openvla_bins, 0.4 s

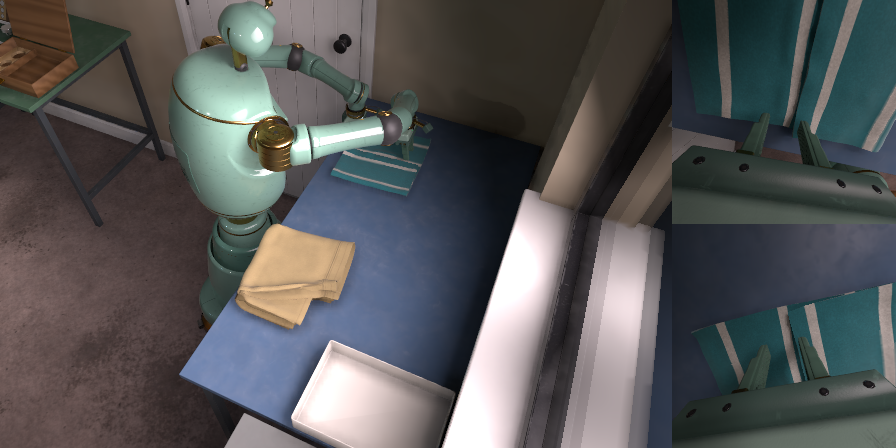R 257 -255 1883, 16 68 72, -38 71 -59, 40. L 68 -306 1928, 1 63 77, -38 72 -58, 40. Base. Camera 1338, 0 -63 -77

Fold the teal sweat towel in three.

128 128 128 128 128 128 94 128 128 128 128 128 128 93 138 133 129
